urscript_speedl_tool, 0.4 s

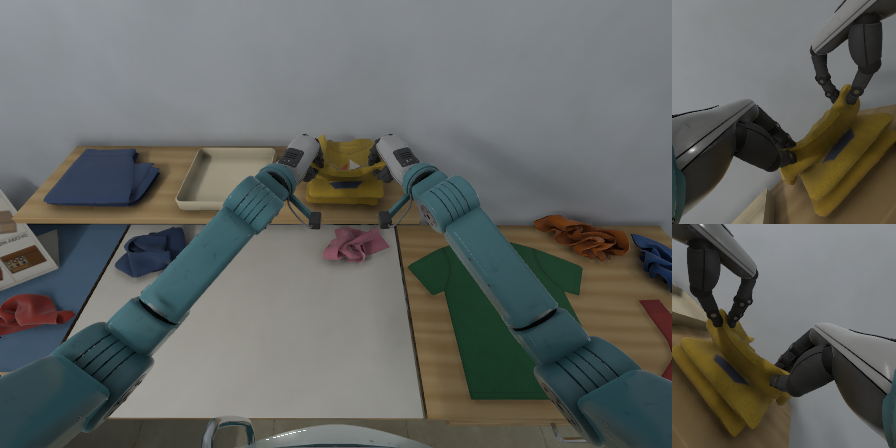R 82 413 511, -23 76 61, -26 -65 71, 7, tips 15 33 124, 20 54 126, 5 56 126. L -39 412 511, 22 75 62, -25 66 -71, 4, tips 12 -34 125, 21 -49 125, 4 -56 126. Base. Head 0 50. Camera 856, 0 76 65, 100 0 0

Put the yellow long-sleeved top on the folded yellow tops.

speedl(in_tool([0.007, -0.048, 0.024, 0.00, 0.00, 0.00]), a=5) # right
rq_move(255) # right
set_thumb([0.000, 0.000, 0.000]) # right
set_index([0.000, 0.000, 0.000]) # right
set_middle([0.000, 0.000, 0.000]) # right
speedl(in_tool([0.008, 0.052, 0.024, 0.00, 0.00, 0.00]), a=5) # left
rq_move(254) # left
set_thumb([0.000, 0.000, 0.000]) # left
set_index([0.000, 0.000, 0.000]) # left
set_middle([0.000, 0.000, 0.000]) # left
set_base([0.000, 0.000, 0.000])
set_head([0.00, 0.00])
